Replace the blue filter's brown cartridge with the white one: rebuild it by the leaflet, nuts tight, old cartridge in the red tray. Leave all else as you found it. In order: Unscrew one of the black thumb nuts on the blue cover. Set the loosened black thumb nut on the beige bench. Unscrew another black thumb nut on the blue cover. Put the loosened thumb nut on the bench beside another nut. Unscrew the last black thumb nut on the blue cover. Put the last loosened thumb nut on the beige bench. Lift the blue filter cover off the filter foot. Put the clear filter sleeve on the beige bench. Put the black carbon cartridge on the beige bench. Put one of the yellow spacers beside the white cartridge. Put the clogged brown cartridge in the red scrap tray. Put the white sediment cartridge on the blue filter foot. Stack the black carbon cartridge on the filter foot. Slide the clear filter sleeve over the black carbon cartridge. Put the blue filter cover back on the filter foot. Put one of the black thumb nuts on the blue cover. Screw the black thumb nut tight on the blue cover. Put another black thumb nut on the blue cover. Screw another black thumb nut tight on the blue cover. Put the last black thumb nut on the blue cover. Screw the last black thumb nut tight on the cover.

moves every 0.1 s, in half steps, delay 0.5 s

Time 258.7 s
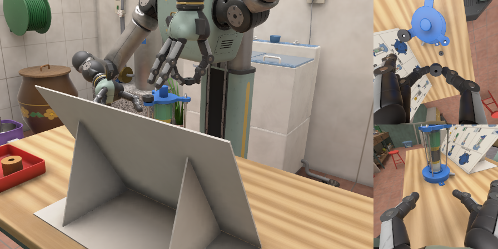C521 R455586504558534426421500439070t500456645i523603629m500543646r477602629e416584629 L500545450500600499588500548020t500520645i523417643m500482646r477414642e570458475

L474532540501488502500e467514482
L488532520501492502500e478520478
L497526506501494502500e489516483
Le496508493
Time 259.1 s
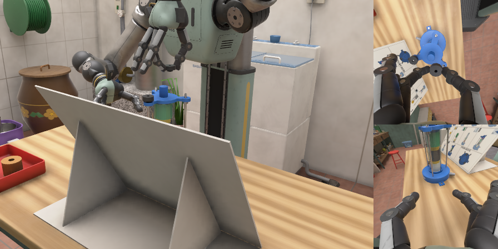C521 R455586504558534426421500439070t500456645i523603629m500543646r477602629e416584629 L488543466501600499582500557020t500520645i523418643m500482646r477414642e561454476

L502504503
L502498503
hold
hold
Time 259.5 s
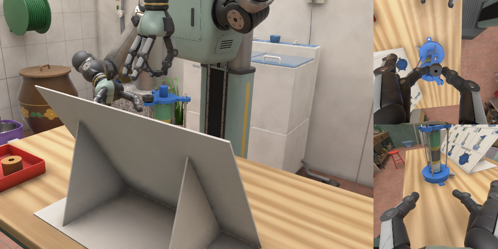C521 R455586504558534426421500439070t500456645i523603629m500543646r477602629e416584629 L481549475501600500577500564020t500520645i523418644m500482646r477414642e554456473

hold
hold
L497506504e489508492
L494512506e486514487
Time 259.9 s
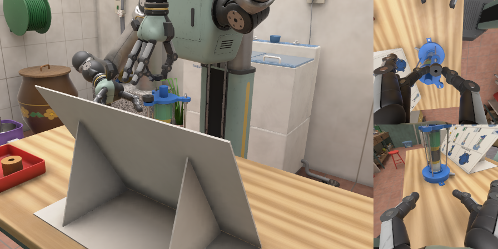C521 R455586504558534426421500439070t500456645i523603629m500543646r477602629e416584629 L481551475500600500576500565020t500520645i523418644m500482646r477414642e554457472

L494516506e484518484
L497518506e487518484
L500518504e489514488
L502514503e492510493
L501510502
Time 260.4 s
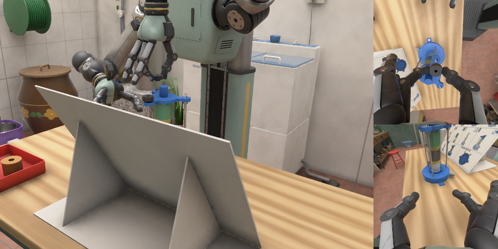C521 R455586504558534426421500439070t500456645i523603629m500543646r477602629e416584629 L481551475500600500576500565020t500520645i523418644m500482646r477414642e554458472

L501508502
hold
L501500502498508501500
L501498502500546500500
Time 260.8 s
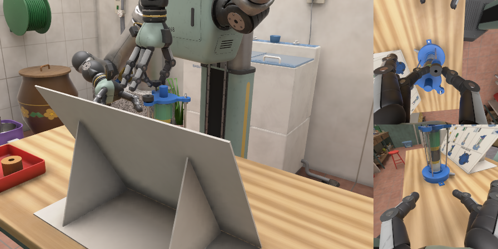C521 R455586504558534426421500439070t500456645i523603629m500543646r477602629e416584629 L480555476500600500576500565020t500520645i523418644m500482646r477414642e552461469

L501498502500588500500
L501500502500608500500
L501498502500610500500e494492506
L501498502500610500500e496510493
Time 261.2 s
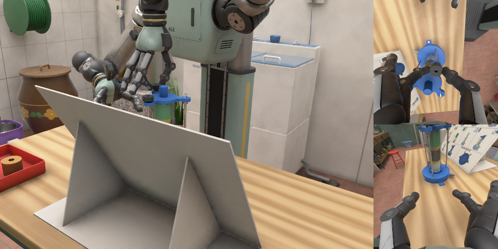C521 R455586504558534426421500439070t500456645i523603629m500543646r477602629e416584629 L480557476500600500576500565020t500521645i523418644m500482646r477414642e551462468

L503500501502612499500e497512490
L503498501502612499500
L501498502500612500500
L501500502500612500500e495496503
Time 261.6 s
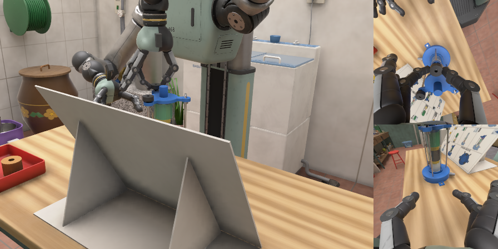C521 R455586504558534426421500439070t500456645i523603629m500543646r477602629e416584629 L480557476500600500599500517020t500521645i523418644m500482646r477414642e551460470

L503500501500610500500e495512491
L501500502500610500500e496510493
L501500502500610500500
L501498502500612500500
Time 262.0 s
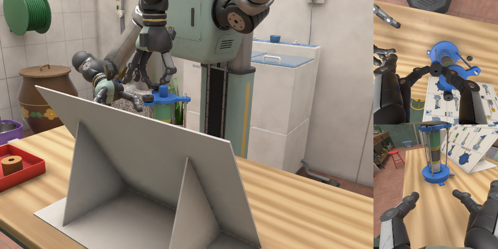C521 R455586504558534426421500439070t500456645i523603629m500543646r477602629e416584629 L480557476500600500579500439020t500520645i523418644m500482646r477414642e551460469

L501498502500610500500e495502498
L501500502500610500500e496514489
L500500500500610500500
L501498502500610500500
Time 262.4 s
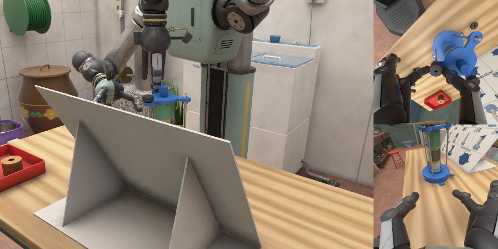C521 R455586504558534426421500439070t500456645i523603629m500543646r477602629e416584629 L480557476500600500508500400020t500520645i523418644m500482646r477414642e551461469

L501498502500604500500e497492506
L501500502500564500500
L501498502500524500500
L501498502
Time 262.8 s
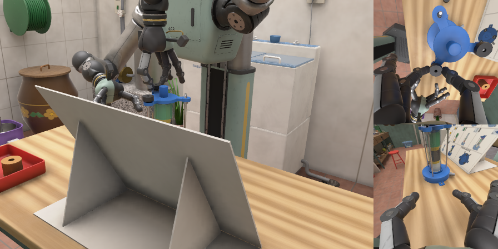C521 R455586504558534426421500439070t500456645i523603629m500543646r477602629e416584629 L480557476500600500432500427020t500520645i523418644m500482646r477414642e551461469

hold
Lt500491497i500501500m500515495r500498499
L501498502500498500500t500497499m500505499r500499500
L501498502500496500500t500501500i500499500m500499500
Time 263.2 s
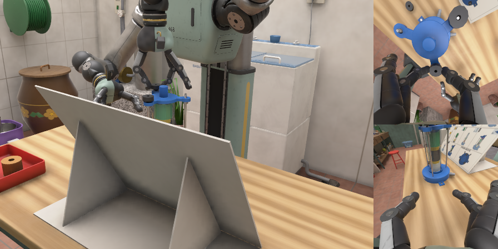C521 R455586504558534426421500439070t500456645i523603629m500543646r477602629e416584629 L480557476500600500401500487020t500520645i523418644m500482646r477414642e551459470

Li500499500
L501500502t500501500
Lt500501500m500500499
L501500502500492500500t500503500i500499499m500497500r500498499
L501498502500456500500t500505500m500495500
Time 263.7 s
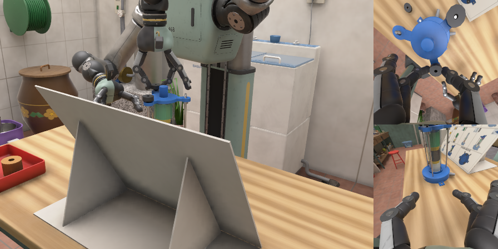C521 R455586504558534426421500439070t500456645i523603629m500543646r477602629e416584629 L480557476500600500401500488021t500520645i523419644m500481647r477413641e551459470

L501498502498416501500t500504500m500496500
L501498502498396501500t500502500i500491495m500498500r500493495e499514489
L501498502498390501500i500487492r500489492
L501498502500388500500i500488492
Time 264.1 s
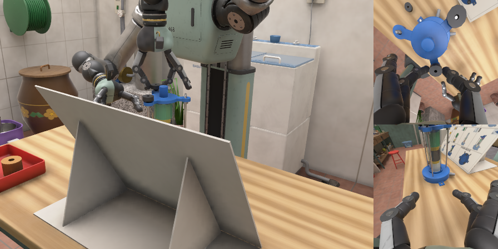C521 R455586504558534426421500439070t500456645i523603629m500543646r477602629e416584629 L480557476500600500401500486025t500522645i523418644m500479646r477414642e551459470

L501498502500390500500r500491492e497512490
L501498502498390501500i500495496
L501498502497390499500i500496496
L502498503500388500500i500496496r500497498e496510493
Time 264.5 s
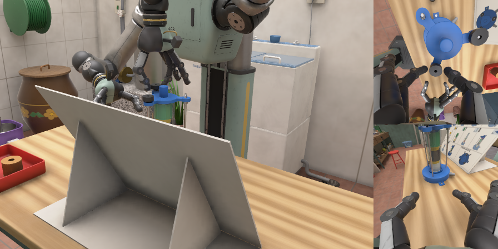C521 R455586504558534426421500439070t500456645i523603629m500543646r477602629e416584629 L480557476500600500428500431032t500526645i523412640m500476647r477410639e551461469

L499498503500388500500i500496496r500498498
L501498502500390500500i500496496r500496497e498512492
L501496502498388501500i500496497r500496496
L501498502498388501500
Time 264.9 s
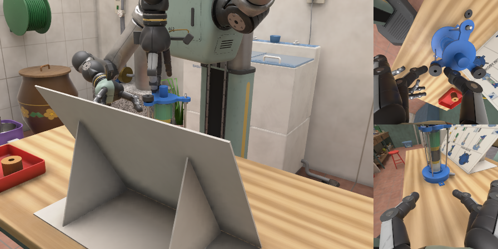C521 R455586504558534426421500439070t500456645i523603629m500543646r477602629e416584629 L480557476500600499501499400032t500526645i523402634m500476647r477403634e551463467

L502498503500390500500t500498500i500495495m500502500e495512491
L502498503500390500500t500495500m500505500e496504497
L501498502498396501500e497490506
L501498502498436501500t500495500m500505500
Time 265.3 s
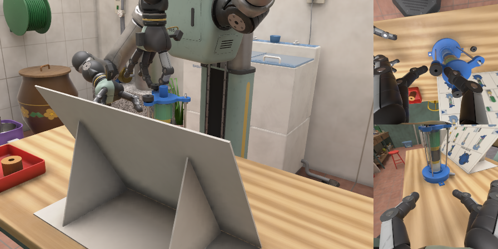C521 R455586504558534426421500439070t500456645i523603629m500543646r477602629e416584629 L480557476500600500575500434032t500526645i523403634m500476647r477400632e551465466

L501498502500484500500t500498499m500503499
L501498502502542499500t500490497i500498498m500515495r500503503
L501498502500588500500t500483493i500501500m500526488r500505504
L502498503500608500500t500480491i500504503m500530485r500506505
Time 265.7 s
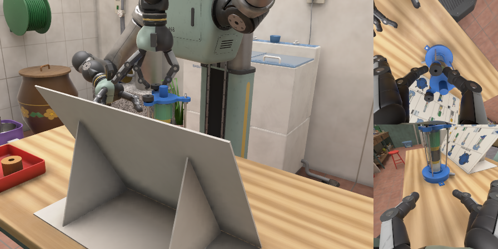C521 R455586504558534426421500439070t500456645i523603629m500543646r477602629e416584629 L480557476500600500599500510027t500524645i523401633m500478647r477398629e551466465

L502498503500612500500t500481492i500504503m500529486r500506505e497492506
L501498502500610500500t500480492i500503502m500529486r500506505e496502500
L501496502502610499500i500502501m500530486r500507505
L501496502502612499500r500507505e495496503
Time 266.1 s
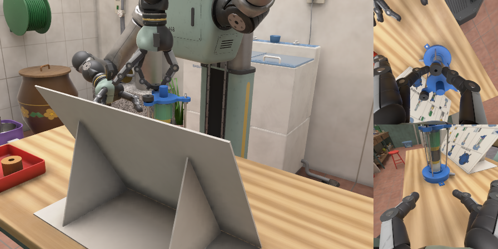C521 R455586504558534426421500439070t500456645i523603629m500543646r477602629e416584629 L480557476500600500600500507021t500521645i523403634m500481646r477399630e551465466

L501498502500612500500i500499499r500507504
L502498503500612500500t500481492m500530486r500507504
L502496503500610500500t500482493m500529487r500507504e495490507
L501498502500612500500m500528487r500507504
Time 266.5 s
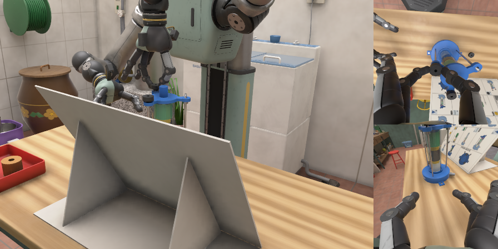C521 R455586504558534426421500439070t500456645i523603629m500543646r477602629e416584629 L480557476500600500573500431019t500519644i523411640m500482646r477406636e551463467

L501498502500610500500
L503496501500610500500t500483493m500527487r500504502e495492507
L501498502500612500500t500487496i500496498m500520492r500502501e497502499
L501498502500610500500t500496499i500499499m500507498r500499500
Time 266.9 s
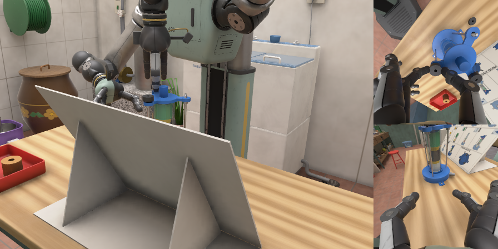C521 R455586504558534426421500439070t500456645i523603629m500543646r477602629e416584629 L480557476500600500497500400019t500519644i523416643m500482646r477414641e551461468

L503496501500604500500t500501500i500501500m500500501r500498499e496502497
L503498501500566500500i500501501m500499500
L501500502500514500500t500500499i500503502e497510490
L501498502500458500500t500500499m500499499e498518488
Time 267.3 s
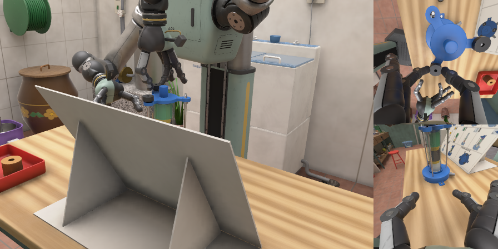C521 R455586504558534426421500439070t500456645i523603629m500543646r477602629e416584629 L480557476500600500424500434020t500519644i523416643m500482646r477420644e551459470

L501498502500412500500t500503500i500497499m500497500r500496498
L501498502500392500500t500504500i500495497m500496500
L501498502498390501500t500504500
L501498502498388501500t500502500i500494496r500495497
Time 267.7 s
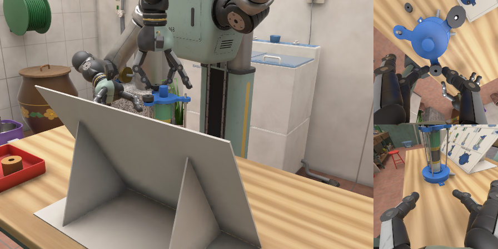C521 R455586504558534426421500439070t500456645i523603629m500543646r477602629e416584629 L480557476500600500401500488023t500521645i523415643m500480647r477419644e551460469

L501498502500388500500i500490493r500489493
L501498502500388500500i500492495r500488492
L501500502499390498500i500490492r500490492
L502500503497390499500t500501500i500492493r500494495e494512490
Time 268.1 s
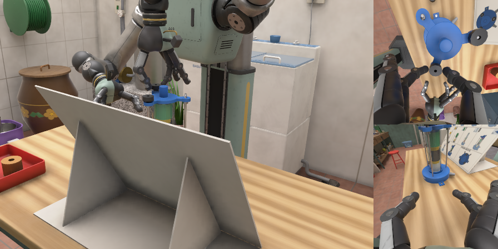C521 R455586504558534426421500439070t500456645i523603629m500543646r477602629e416584629 L480557476500600500427500431029t500524644i523414642m500477647r477415642e551463468

L500498504498388501500i500493494r500494495
L501498502498388501500
L501498502500390500500i500498498
L499498503500390500500r500499499e498512492
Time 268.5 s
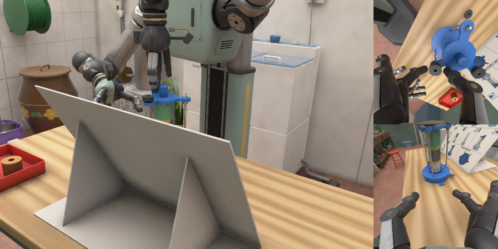C521 R455586504558534426421500439070t500456645i523603629m500543646r477602629e416584629 L480557476500600500502500400032t500525644i523406636m500476647r477405635e552464467

L501498502498390501500i500499499
L503498501498388501500
L502498503498388501500t500499500m500502500
L500498504500388500500t500496500m500505500
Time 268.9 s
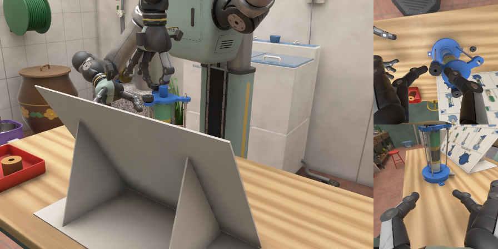C521 R455586504558534426421500439070t500456645i523603629m500543646r477602629e416584629 L480557476500600499575499434033t500526645i523399630m500476647r477398630e551465465

L499498503500396500500e496486509
L501498502500436500500t500496500m500505500
L502498503498484501500t500496500m500504500
L501500502500542500500t500496500m500501500
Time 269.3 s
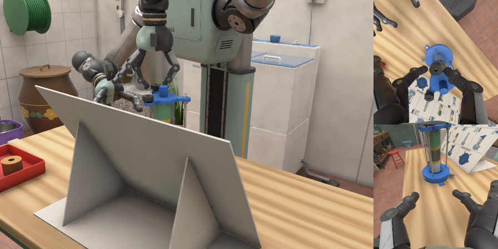C521 R455586504558534426421500439070t500456645i523603629m500543646r477602629e416584629 L480557476500600499599500511033t500526645i523398629m500476647r477399631e551467464

L501500502500588500500t500497499m500507498
L501498502500608500500t500490497i500504504m500519493r500501501
L501498502500610500500t500482493i500506505m500529486r500504504e497492504
L501500502502612499500t500481492i500506505m500530485r500507506
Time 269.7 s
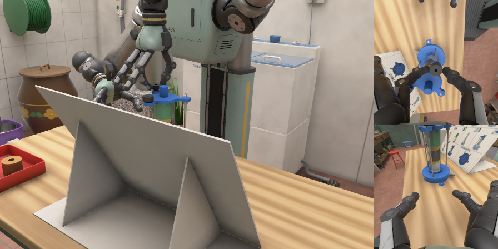C521 R455586504558534426421500439070t500456645i523603629m500543646r477602629e416584629 L480557476501600500576500565025t500523645i523398629m500480647r477399631e551465466

L503498501502612499500t500480492i500506505m500529486r500508506e497502499
L503498501500610500500t500482493i500506505m500527488r500506505
L503498501500612500500i500507505r500506504
L501498502500610500500i500506505m500527488r500506504e494492506
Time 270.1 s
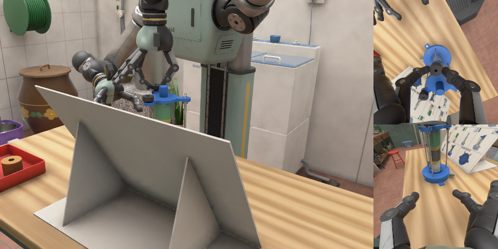C521 R455586504558534426421500439070t500456645i523603629m500543646r477602629e416584629 L480557476500600499600500507021t500521645i523399630m500482647r477400631e551463467

L501498502502610499500t500484494m500526488
L501498502502612499500i500504502m500525489r500505503
L501498502500612500500t500485494i500502501e495490507
L501498502500612500500m500524489
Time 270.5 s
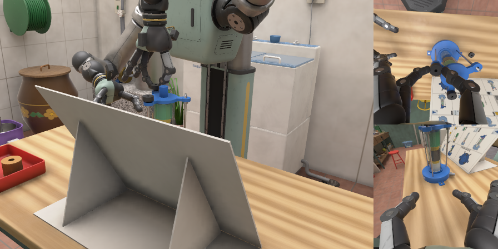C521 R455586504558534426421500439070t500456645i523603629m500543646r477602629e416584629 L480557476500600500572500431020t500520644i523406636m500482646r477408638e551463467

L501498502500610500500m500524490r500503501e495496503
L501498502500610500500e497500499
L501498502500612500500t500489496i500496498m500518493
L501498502500612500500t500496499i500499499m500507498r500499500e498508492
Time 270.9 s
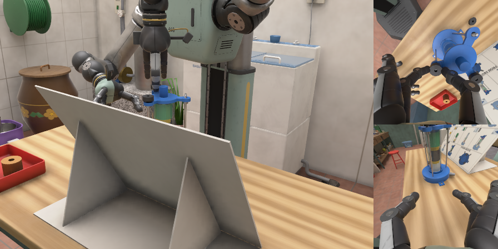C521 R455586504558534426421500439070t500456645i523603629m500543646r477602629e416584629 L480557476500600500497500400020t500520644i523414642m500482646r477413641e551461469

L501498502500602500500t500501500i500501500m500500499r500498499
L500498500502564499500i500501501m500499500e499506494
L501498502500524500500t500501500i500503502
Lt500501500m500500499r500499500
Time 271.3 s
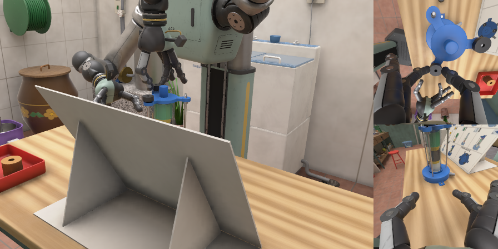C521 R455586504558534426421500439070t500456645i523603629m500543646r477602629e416584629 L480557476500600500425500434020t500520644i523416643m500482647r477417643e551460470

Lt500503500i500497498m500497500r500496498
L501500502500500500500t500505500m500496500
Lt500504500i500495497m500496500
L501498502500480500500t500502500i500491494m500498500r500493495
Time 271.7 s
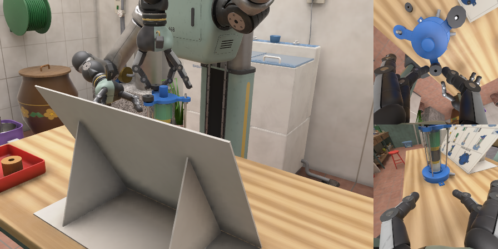C521 R455586504558534426421500439070t500456645i523603629m500543646r477602629e416584629 L480557476501600500401501488024t500522645i523416643m500479647r477416642e551460469

L501498502500436500500i500489492r500490493
L502498503498402501500i500492494r500490492
L502498503498390501500i500492494r500491493e498512492
L501498502498390501500i500493494r500494495
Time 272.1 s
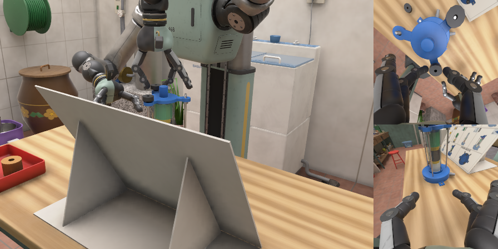C521 R455586504558534426421500439070t500456645i523603629m500543646r477602629e416584629 L480557476500600500401500489030t500525645i523414642m500477647r477412641e551461469

L500500500500390500500
L501498502500388500500e495512491
L502498503500388500500i500498498
L501498502498390501500
